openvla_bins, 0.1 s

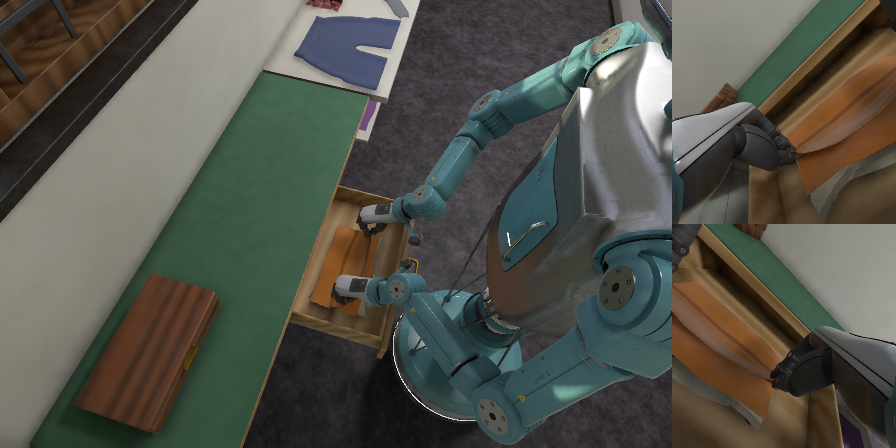R 86 23 1120, -17 49 85, -95 -33 0, 0, tips 13 38 125, 22 44 124, 4 48 126. L 23 187 1014, -16 49 86, 95 32 -1, 0, tips 13 -39 125, 19 -48 125, 4 -46 125. Base. Camera 1696, 4 -53 -85

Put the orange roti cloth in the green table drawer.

129 129 129 128 128 128 0 128 128 128 128 128 128 128 128 128 129 129 129 129 127 128 0 128 128 128 128 128 128 128 128 128 128 128 128
